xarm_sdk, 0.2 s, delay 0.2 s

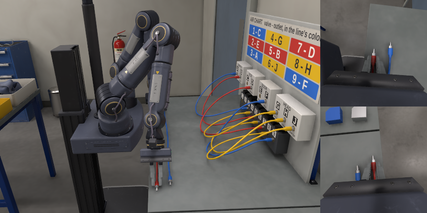R 243 -464 16, -1 -50 -87, -100 0 0, 14. L 244 192 15, 0 50 -87, 100 1 0, 14. Base. Camera 261 -1207 639, 1 92 -40, 100 -2 -3
right.set_servo_cartesian([243.0, -463.7, 15.5, 179.7, -29.9, -90.1])
right.set_gripper_position(108)
left.set_servo_cartesian([244.3, 191.9, 15.4, 180.0, -30.1, 90.3])
left.set_gripper_position(107)
base.move(0.0, 0.0, 0.0)

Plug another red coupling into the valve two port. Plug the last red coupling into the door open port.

right.set_servo_cartesian([243.4, -463.4, 25.0, 179.8, -29.8, -90.2])
right.set_gripper_position(0)
left.set_servo_cartesian([245.6, 191.2, 24.6, 179.9, -30.1, 90.4])
left.set_gripper_position(0)
base.move(0.2, 0.0, 0.0)
